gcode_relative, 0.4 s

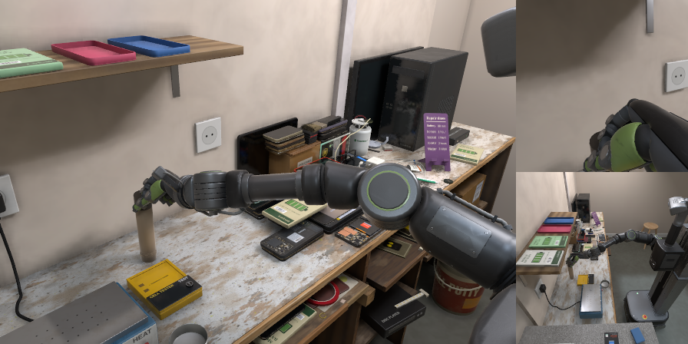R 763 45 922, 57 54 -61, 76 -62 16, 13, tips 16 28 116, 23 39 87, 8 76 118, -12 44 58, -25 42 54. Camera 51 399 1363, 64 -63 -44, -69 -72 2

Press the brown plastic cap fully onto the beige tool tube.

G91 G1 X-0.3 Y-0.1 Z3.5 A0.0 B0.0 C0.0 S0.6
M100 (thumb) -6.8 -0.8 -0.4
